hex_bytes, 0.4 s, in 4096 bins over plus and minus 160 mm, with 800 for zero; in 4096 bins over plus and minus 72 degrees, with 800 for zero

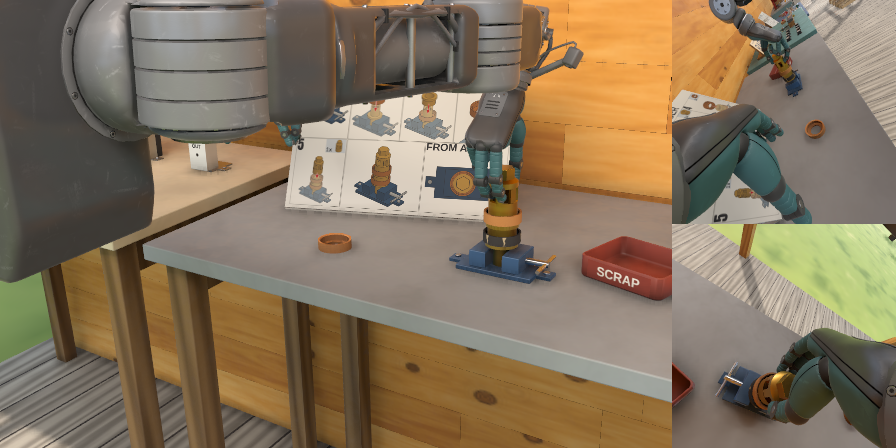R 233 347 1095, 17 96 21, -64 27 -72, 36, tips 16 21 124, 24 75 125, 7 71 125, -10 43 56. L -146 314 1306, 1 100 0, -96 1 29, 96, tips 15 12 123, 21 -106 124, 4 -106 125, -13 -107 122. Base. Camera 483, -1 34 94, 100 4 0

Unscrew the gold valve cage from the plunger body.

7F58048007FA7DE7776517FA75B8077F489C8058018B98038007F183B800800800800800800000800800800800800800800800800800800800800800800
